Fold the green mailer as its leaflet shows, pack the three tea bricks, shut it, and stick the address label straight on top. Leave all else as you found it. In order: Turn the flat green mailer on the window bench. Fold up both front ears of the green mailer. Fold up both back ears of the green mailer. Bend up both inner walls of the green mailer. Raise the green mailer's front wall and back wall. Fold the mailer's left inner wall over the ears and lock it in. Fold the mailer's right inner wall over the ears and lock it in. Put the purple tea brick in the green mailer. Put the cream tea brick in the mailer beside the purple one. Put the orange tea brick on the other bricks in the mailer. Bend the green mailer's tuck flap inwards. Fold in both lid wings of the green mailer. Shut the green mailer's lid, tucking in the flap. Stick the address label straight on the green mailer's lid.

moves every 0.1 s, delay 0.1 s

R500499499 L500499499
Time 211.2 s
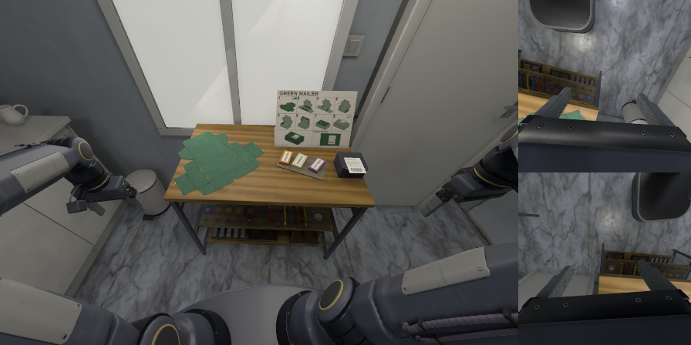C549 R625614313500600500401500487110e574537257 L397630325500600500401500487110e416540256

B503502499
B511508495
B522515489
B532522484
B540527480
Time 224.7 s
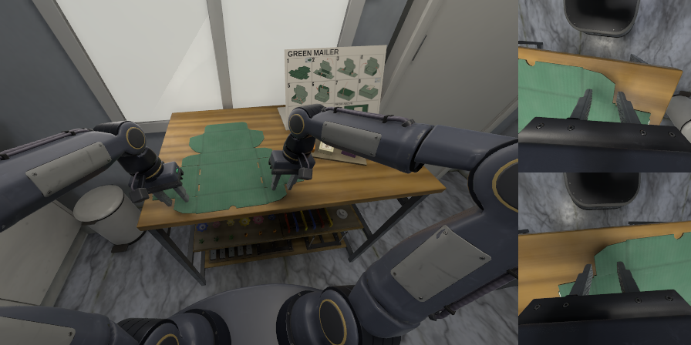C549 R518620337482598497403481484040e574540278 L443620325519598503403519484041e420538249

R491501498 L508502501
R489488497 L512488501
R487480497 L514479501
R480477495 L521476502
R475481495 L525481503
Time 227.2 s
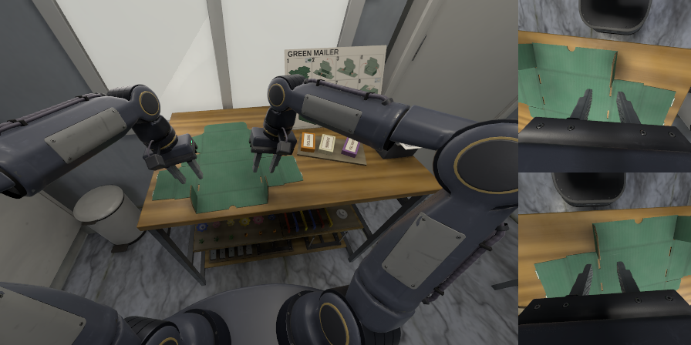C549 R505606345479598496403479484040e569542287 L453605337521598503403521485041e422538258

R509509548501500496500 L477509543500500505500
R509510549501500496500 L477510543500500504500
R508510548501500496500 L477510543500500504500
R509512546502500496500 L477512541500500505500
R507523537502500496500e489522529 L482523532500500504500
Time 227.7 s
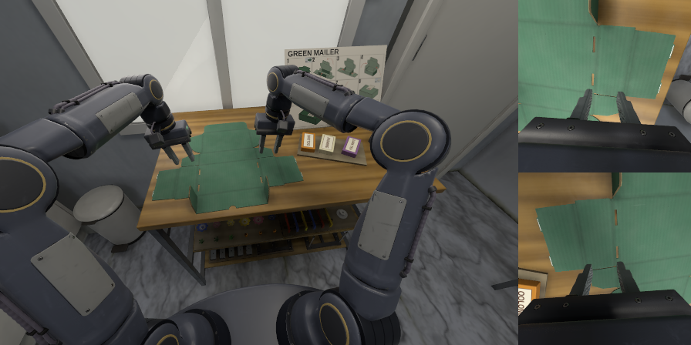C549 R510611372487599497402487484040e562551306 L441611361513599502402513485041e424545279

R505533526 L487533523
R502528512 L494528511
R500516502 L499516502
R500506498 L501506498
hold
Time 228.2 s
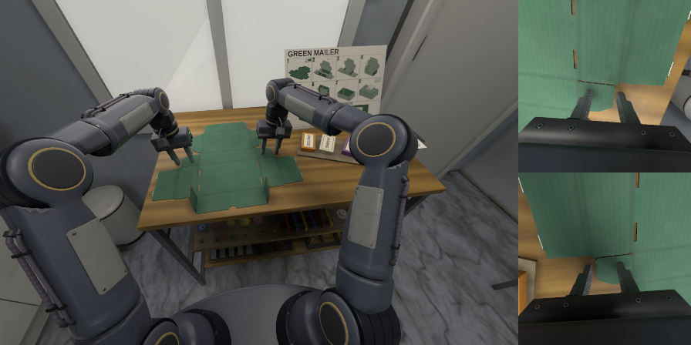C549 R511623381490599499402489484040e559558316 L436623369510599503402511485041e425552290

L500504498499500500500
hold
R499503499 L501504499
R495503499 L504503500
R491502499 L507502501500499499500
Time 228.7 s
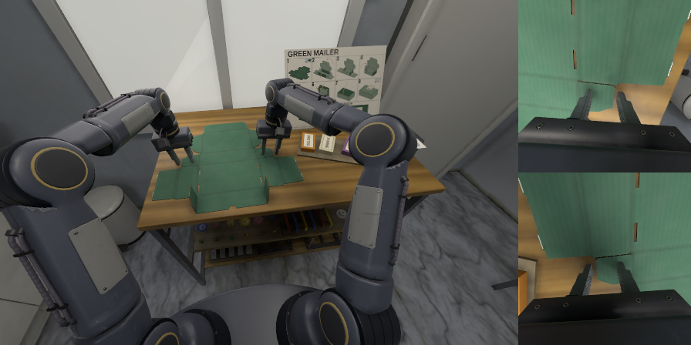C549 R511623382490600499402490484041e558558316 L436623370509600502402510485041e425552291

R489501499 L508501501500499499500
R491499499 L508499501
R495493499 L507494500
R494486498 L508487500
R490479496 L511478500
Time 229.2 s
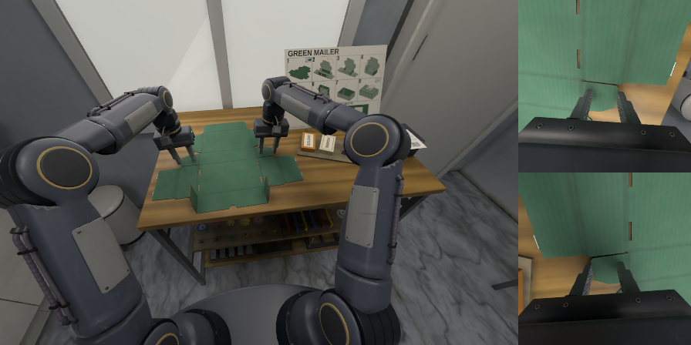C549 R509621382491600498402491484041e556559316 L437622370508600501402509483042e426552291

R488477495 L512476500501501497500
R498490497499499506500 L502489499501501493500
R510505500498499510500 L490505497502500490500
R512517501498500508500 L489517497502500493500
R504519499 L497520498501500497500
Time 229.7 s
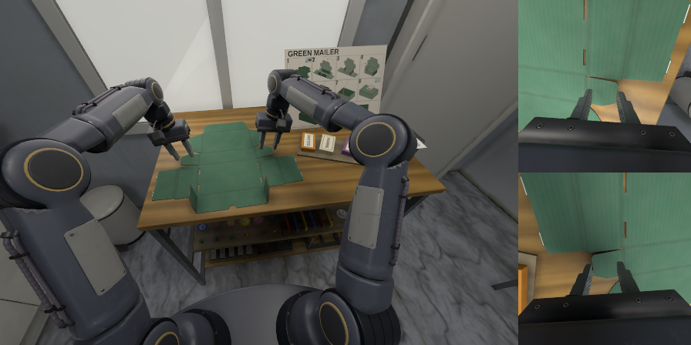C549 R510618382483598497403483484040e558558315 L436618370517598503403518484041e424551290

R495512498 L505512499
R492501498 L509500500
R489488497 L512488501
R486479496 L514479502
R479477495 L521477502
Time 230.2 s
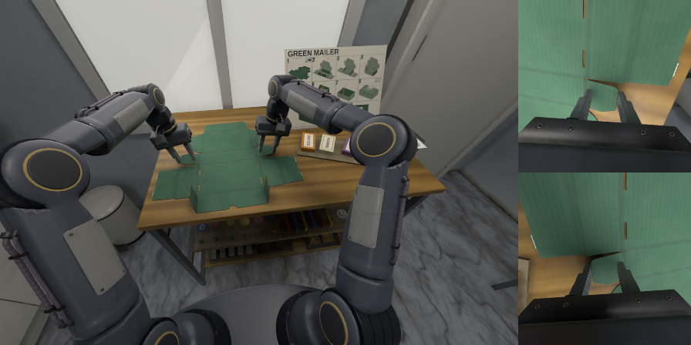C549 R508619381483598497403482484041e559559316 L438619370517598503403518483042e424552290

R475481494 L526481503
R473487494 L528488504
R474490495 L526490504
R475492495500500504500 L525492503501500497500
R479495495499500507500 L522495502501500493500
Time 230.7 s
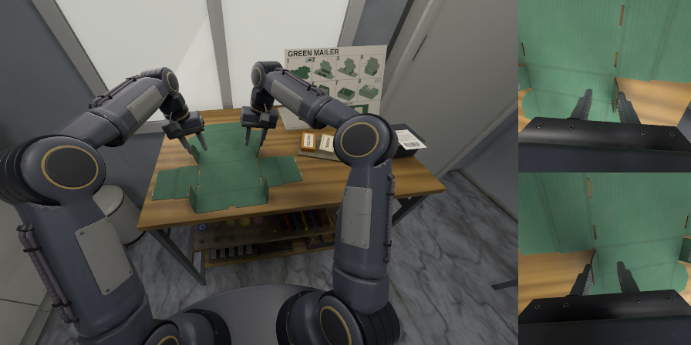C549 R495611379481598496403481484041e551558316 L451611372519598503403519484041e429551292

R481500495499500510500 L520500502502500490500
R481506496498500512500 L519505503502500488500
R484509497498500514500 L517509502503500486500
R487512497498500514500e517509507 L514513502503500486500
R491515497498500512500 L509515500502500488500
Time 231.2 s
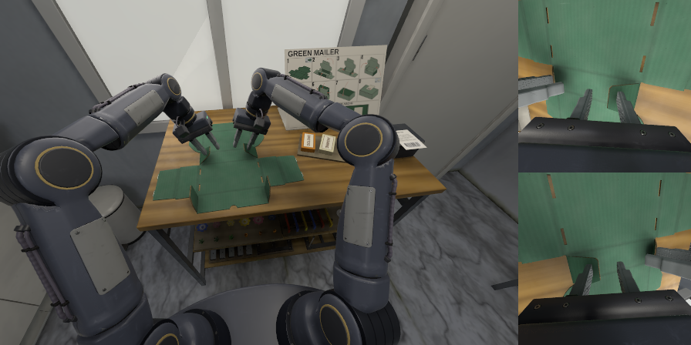C549 R485613378461592494409461485041e553560318 L461613373539592507409539485041e427552292

R494515498498500510500 L506514500501500491500
R498509499 L503509499501500494500
R501500499500500501500 L500501499500500499500
R509487501502500493500 L491487497499500507500
R519473503503500485500 L481473496498500515500
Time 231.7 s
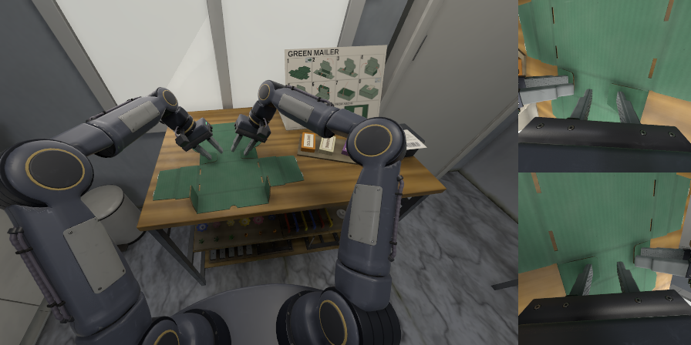C549 R484617377452587492414452486040e559563319 L463617374548588508414548486041e423554292

R528467502503500482500 L473466493497500518500
R534472501503500483500 L467471490497500518500
R541485493502500487500 L463486480498500513500
R546499483501500491500 L462500469499500508500
R550508478501500493500 L460508463499500506500
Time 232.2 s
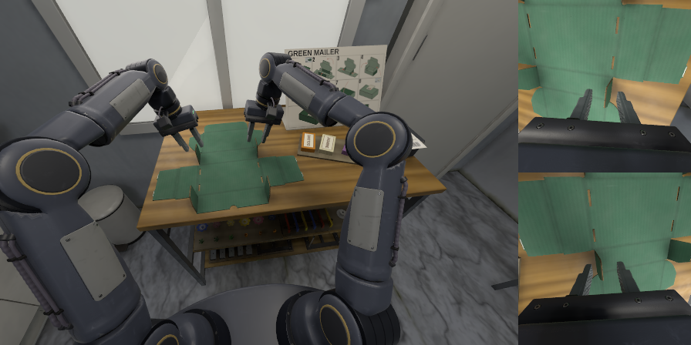C549 R502605376478598496404478484040e555556314 L446605367522598504404522484041e427549288

R548511478501500495500 L463510463499500506500
R549512478501500495500 L462512464499500506500
R547514478501500495500 L463514464499500505500
R537525482500500496500 L470525471499500504500
R527535487500500497500 L478535479499500503500
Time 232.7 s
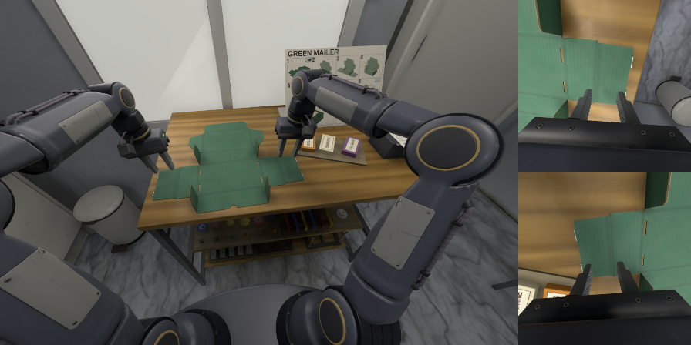C549 R527613365488599498402487484040e570547298 L426612348512599503402512484041e420543270

R514529494500500498500 L489529490
R505517497 L497517496
R500507499 L501507499
R499503499 L501503499
hold
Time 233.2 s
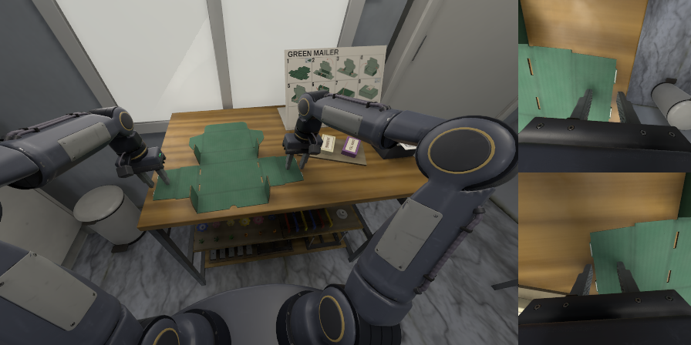C549 R532623363490600499402490484040e573547296 L421623345510600502402510484041e418542268

hold
R496502499 L506503500
R493502498e501503504 L511502500
R492501498 L512501500
R493498498 L509499500
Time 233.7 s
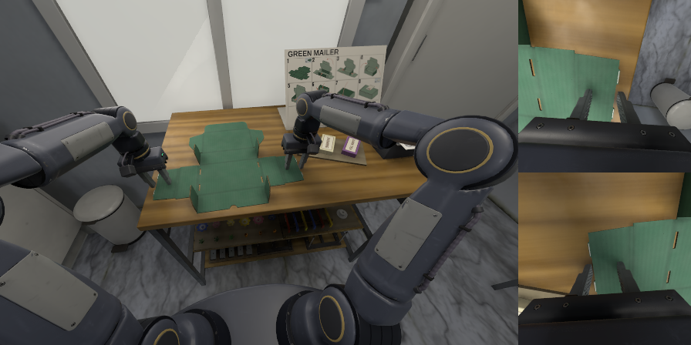C549 R532623363491600498402491484041e573547296 L423623345509600502402509484041e419542268

R493492498 L507492500
R492483498 L508484501
R486475496 L514475502
R483474496500499503500 L517474502
R496490498499499507500 L504490500501500493500
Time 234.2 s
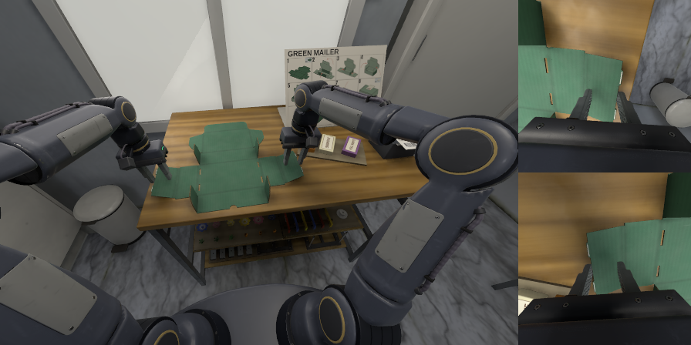C549 R530615362492600498402492484042e573547295 L425615345508600502402508483042e419542267

R512510501498500510500 L488510498502500489500
R514521502498500508500 L487521497
R505521500 L496521498501500497500
R496513499 L505513500
R492502498 L508502501
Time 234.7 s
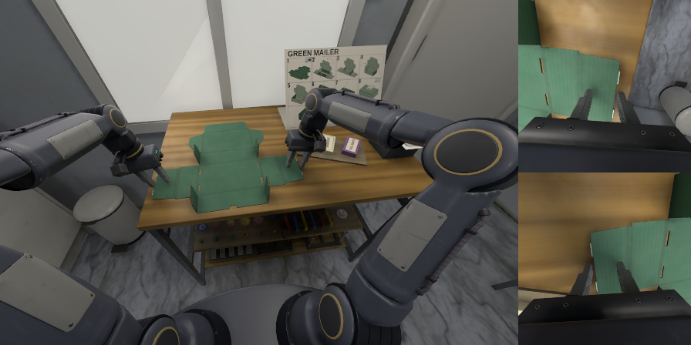C549 R532622362482598496403481484040e576547295 L423622344518598503403518484041e417542267

R488488497 L512488501
R485479497 L515479502
R478476495 L522477503
R473481494 L527482504
R468488494500499503500 L532488505
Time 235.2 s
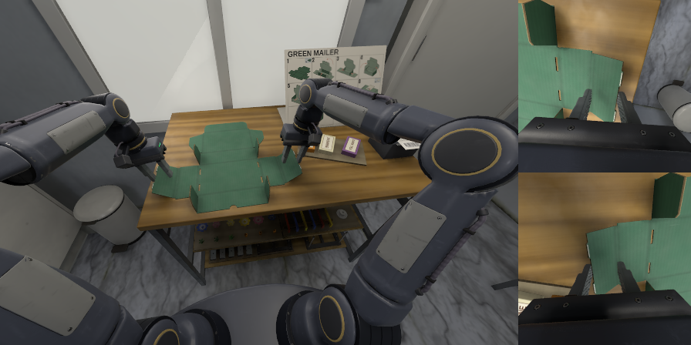C549 R527613362484599497403484484041e573547295 L427613345516599503403516483042e419542267

R472493495500500503500 L529493505500501497500
R475493494499500505500 L527493503501500495500
R481495495499500505500 L520495502501500494500
R502500499500500501500 L498499499500500499500
R524504503501500495500 L476504495499500505500
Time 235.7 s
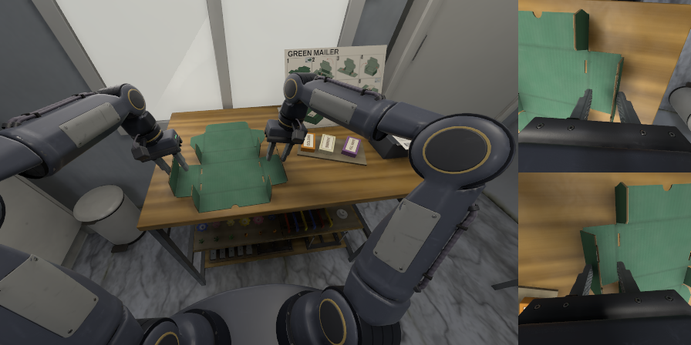C549 R515610359479598496404478484041e570546296 L440610347522598503404522484041e421541268

R535509505502500492500 L466509493499500508500
R534509505502500492500 L466509493499500509500
R524493504501500495500 L476493495
R511475501 L489475497500500502500
R504478499500500499500 L497478499
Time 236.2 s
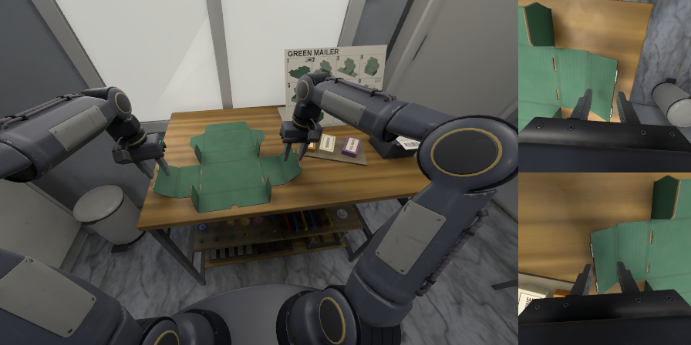C549 R530610362489599498402489484040e572546294 L425610345511599502402511484041e420541266

R501491499
hold
hold
R496496503501492499500 L513491499502507503492
R492492507502484499500e498506512 L525483499505514506500
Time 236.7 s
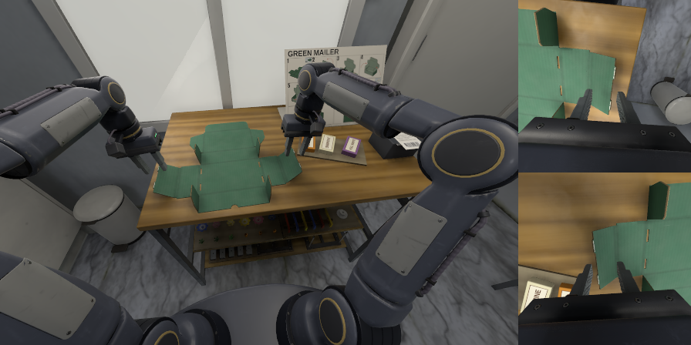C549 R530606362490600498402490483040e572545293 L425606345510600502402510485041e420541266

R490492508503481499500 L531482497506516508500
R491494508503482498500 L530486494505516508500
R489494508503481498500 L530490490505516508500
R489495508503481498536 L531494487505516507500
R489496507503481498500 L530498483506516507500
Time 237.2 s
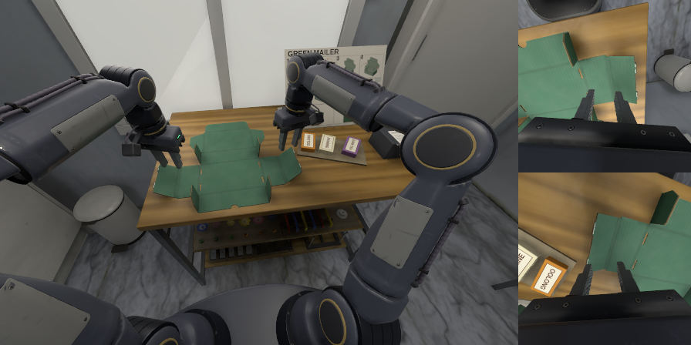C549 R524603367494600500414494449040e569548299 L441599342497599511401495515033e423539260

R488497507502481498500 L530500480506517508500
R488498508502482498500 L530500480505516507500
R488500508503482499500 L530501481505516507500
R488501507503482499500 L530501480505516507500
R486501507503481498500 L531500480505516507500
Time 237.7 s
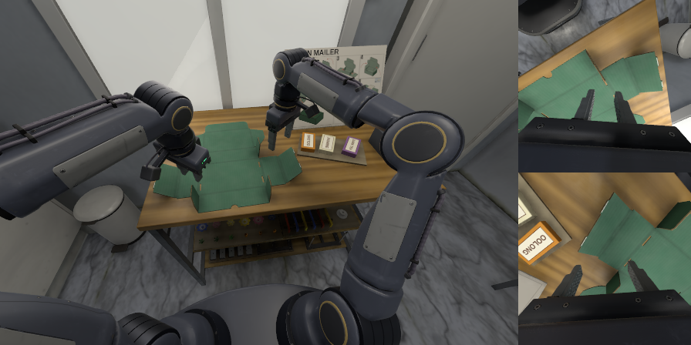C549 R518602372496600503437500422076e565551305 L458599332489596524412479543033e423537252

R486502507503481498500 L530500481505516507500
R486503508503481498500 L531501480505516508500
R487502508503482498500 L532503481505516508500
R487501507502482499500 L531505484505516507500
R487502507502482499500 L531509487505516507500
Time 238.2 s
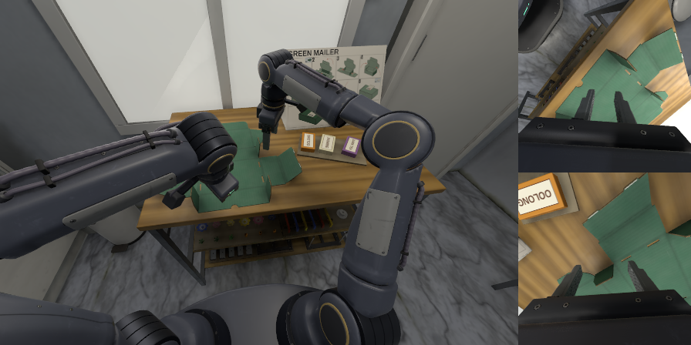C549 R510603376499600507468506405076e560554311 L475600322484591537433462564033e424536250

R486502507503482498500 L530512490505516507500
R486502507503481498500 L531515492505516507500
R486502507503481499500 L531517493505516507500
R487503507503482499500 L531519494505516507500
R487501507503483498500 L531519495506516507500
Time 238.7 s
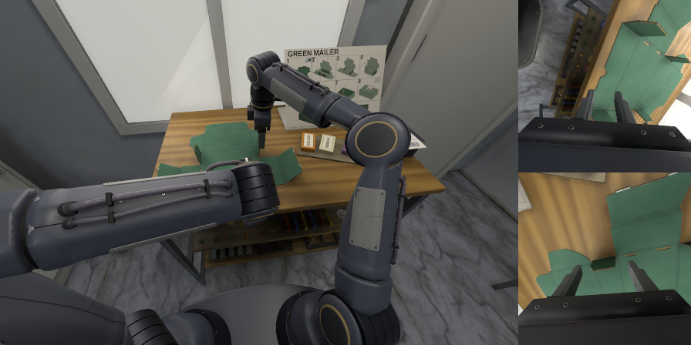C549 R503605381498599510504510401076e555557315 L492608317485585551461448576033e431536256

R492501504502490499500 L531518496506516507500
R497500501501497500500 L530516499505515507500
L529513506503511504500
R500499499500500500500 L525510512501505502500
L515506510
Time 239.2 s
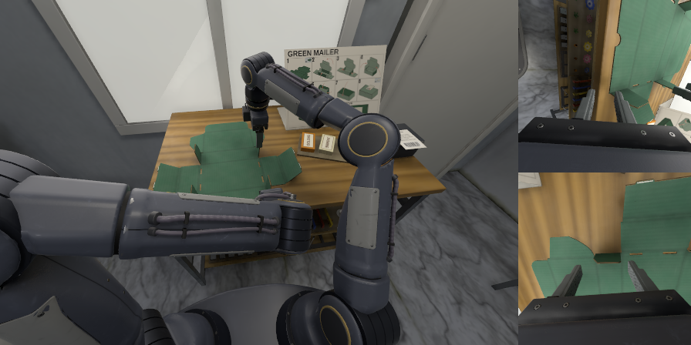C549 R500606382498599512516513402076e552559317 L508617318490579561487439578033e444536266

hold
hold
R500499499
R500503499500500500494
R501520499e507506505
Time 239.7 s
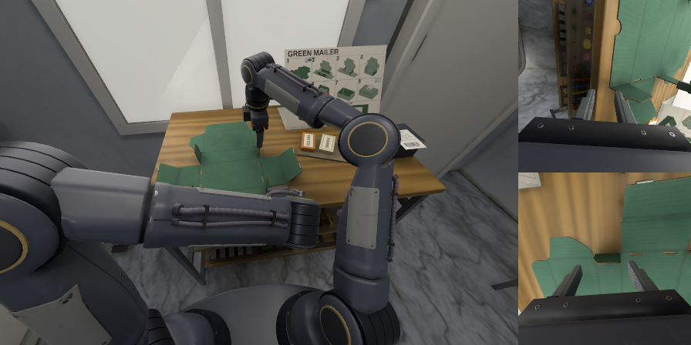C549 R500606382498599512516512402076e552559317 L511618320490579561487439578033e448537269

R501536499 L499499500
R501528495 L499501505
R501510490 L498502509
R501497490499500500500 L498498508
R501491492497500500500 L498492508
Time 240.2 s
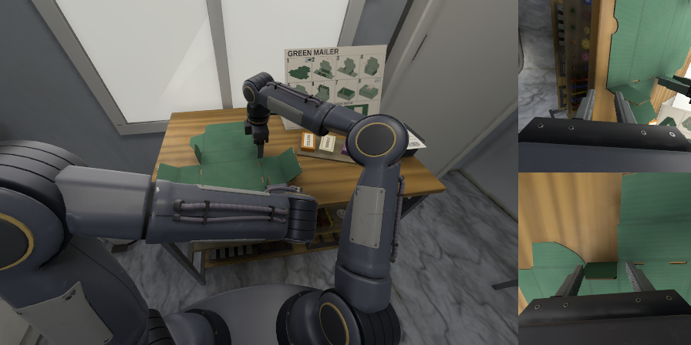C549 R501617380498599513516513402071e556560317 L510619322490579561487439578033e448537270

R501487489495500499500 L497489511
R502485486493500498500 L497488515
R502485482492500498500 L496488519
R502487479492500499500 L495490522501500500500
R503490477491500499500 L494493523
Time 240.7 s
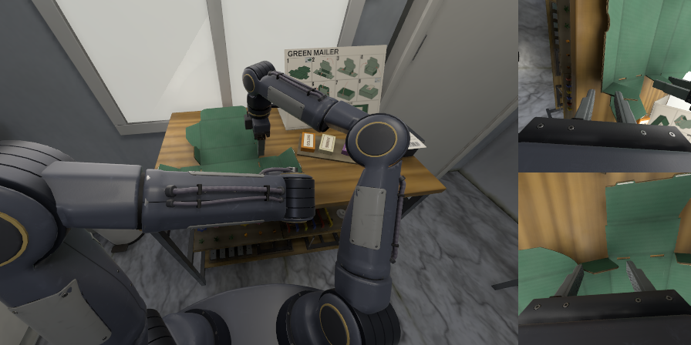C549 R502609375499600504516504401071e555558316 L509612329490579561487438578033e446537270

R503493477491499498500 L494496523500500500480
R503496477491499498500 L495499521
R503500478492500498500 L495501519
R503503480493500499500 L496499515
R503507483494500499500 L497497510
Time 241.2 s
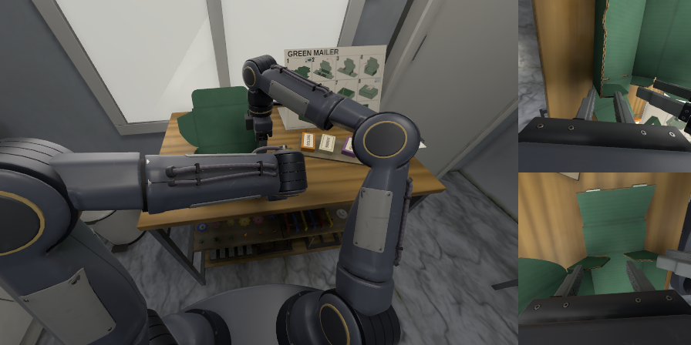C549 R503605365501600493516493402071e557556314 L507609340491578562487438577025e445538273

R503509485 L498498508
R503511487 L498498507
R502511491500500500500 L499498505
R501509494503500500493 L499499504
R501511494505499501500
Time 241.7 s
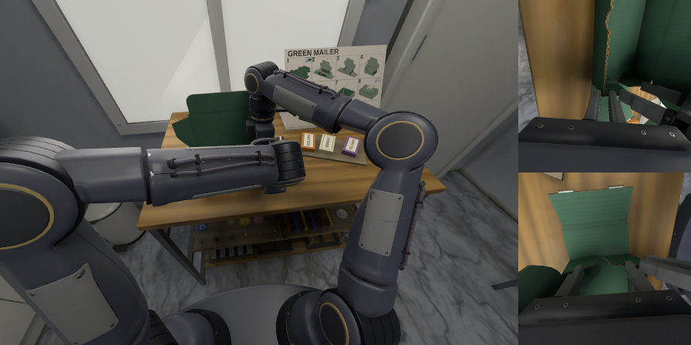C549 R504607360501600493515493401070e560554311 L507609343491579560488439578013e445539275

R500514494506499501500
R501515494504499500500
L499500503
hold
hold
hold
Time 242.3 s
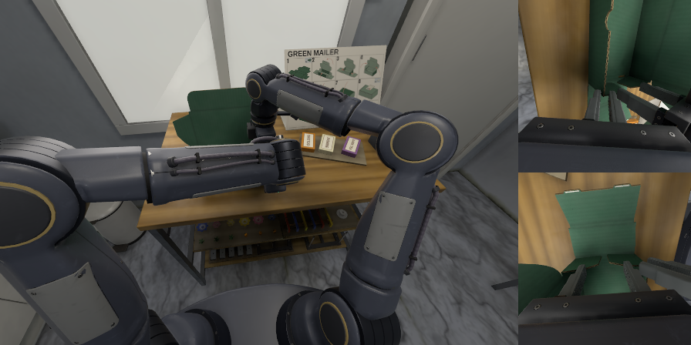C549 R504608360499600501516501401062e563551307 L507608343491579560487439578013e445539275

hold
L499487495
L496475489500499499500
L484472484499495496500
L470481484496489492520
L462487489495486490500
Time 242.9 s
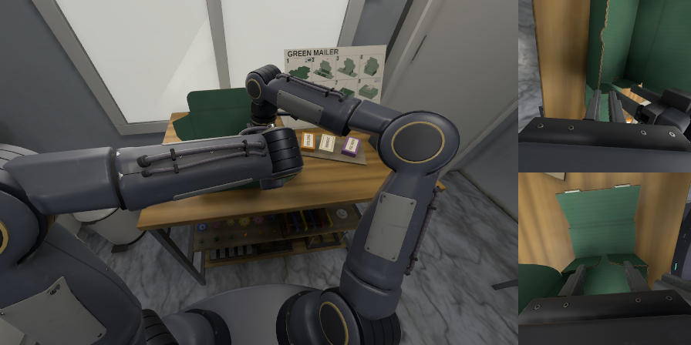C549 R504608359499600500516501401063e563551307 L502600339491580559480441578013e441538270

R500514498 L460492495495486490500
R498514496 L459495500495485490500
R496514494 L458497504494485490500
R496514495 L457497506494486490500
L458497506495486490500
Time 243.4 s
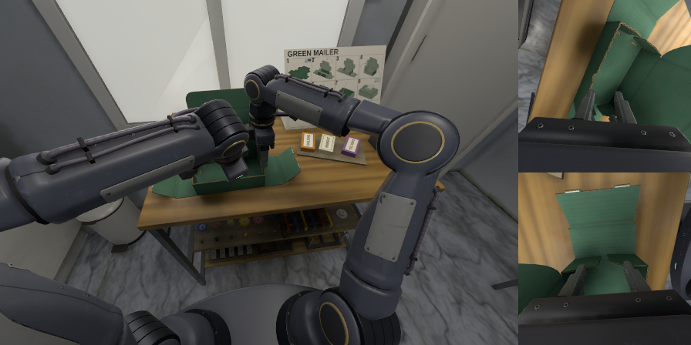C549 R504608358500600500516501401063e563551307 L479596338492588547449456574033e428537259

L458499506495486490500
L457501506495486490500
L458502507495486491500
L459504507495486491500
R499514498499500500500 L459506508494486490500
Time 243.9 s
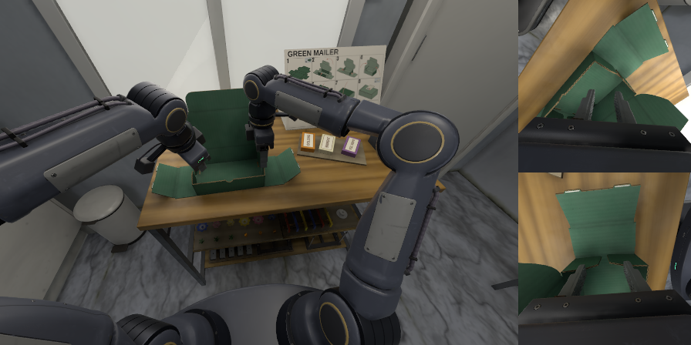C549 R503608358500600501516501401063e562551307 L457597342498593537425474560033e422537251

L460505508495486490500
L459505508495485490500
L460505508495486491500
L460506509495486491500
L459506509495486490500
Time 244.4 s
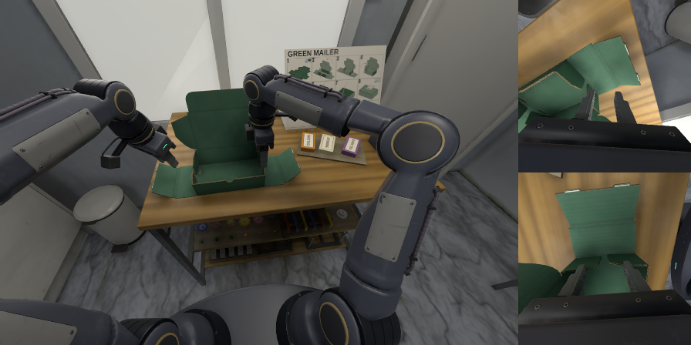C549 R503608358500600501516501401063e563551307 L434600347507596528408495539033e420538252

L460505509495486490500
L460506509495486490500
L462507508495486490500
L464508508495486490500
L477516507495486491500
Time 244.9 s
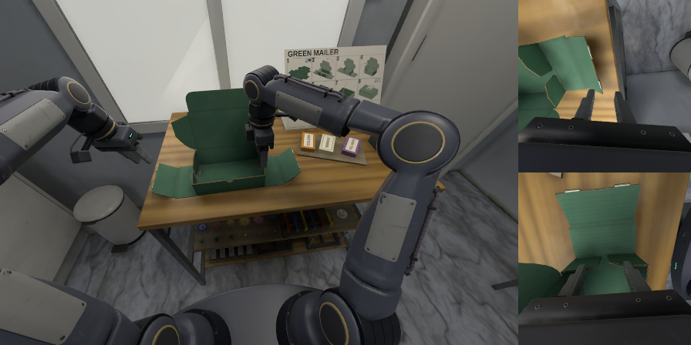C549 R504608358500600501516501401063e563551307 L413603352519596522402517513033e416541261

L493525505495486491500
L506533503495486490500
L512536501495486491500
L510523500497491494500
L504507500499497498500
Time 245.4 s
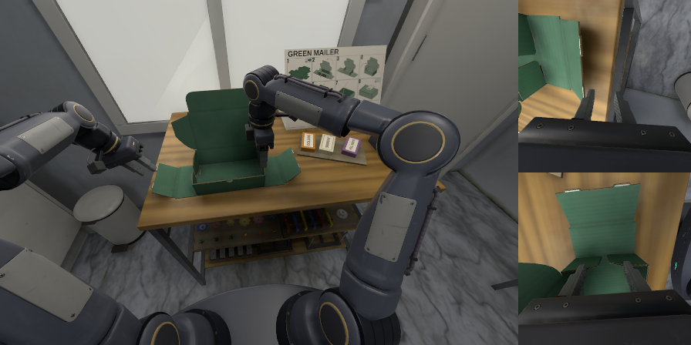C549 R504608358500600501516501401063e563551307 L412619354530593519407533486033e413545269

hold
L501499499
L505499499
L525499501501500496500
L544498503501500492520
L539492502503500488500
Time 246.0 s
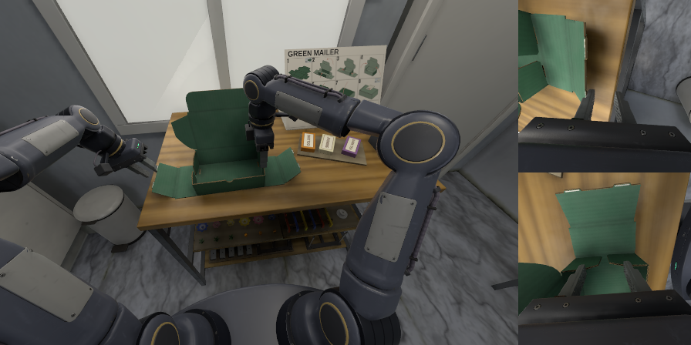C549 R504608358500600501516501401063e563551307 L416619354533592520408536485032e414544269

L526488501505499486500
L521482503508497485500
R500511499499500500491 L525480504509497485500
L529484504509496485500
L531487504509494486500
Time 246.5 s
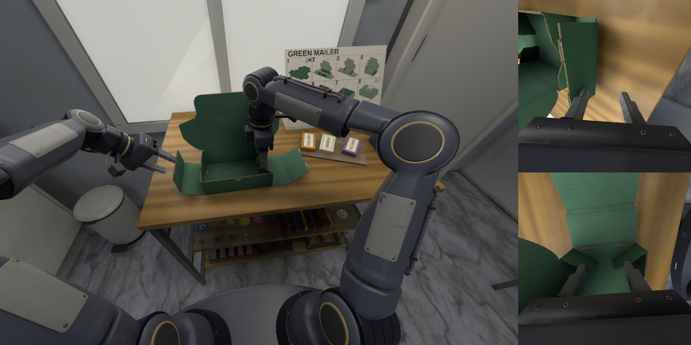C549 R503608358500600501516501401063e563551307 L432612356554579531421559487052e413543264

L533490504510493490500
L532492504510492495500
L526494503508493500500
L519497501505494505490
L512501500503496511500
